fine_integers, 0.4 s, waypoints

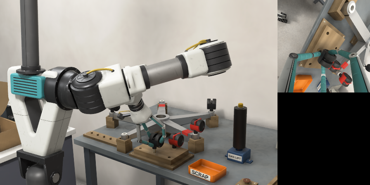R 458 -181 82, 48 -7 -87, 86 -13 49, 32, tips 0 -18 197, 22 11 199, -23 11 199. Base. Camera -839 -948 727, 81 52 -28, 53 -85 -4
45806,-18068,8234,20624,17773,4663,3226,0,-1750,19744,2218,1087,19876,-2269,1137,19889,0,0,0

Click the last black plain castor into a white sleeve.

46324,-14371,12528,20632,17773,4651,1746,0,-177,19212,-694,-178,18795,716,-192,18789,54,-34,-1
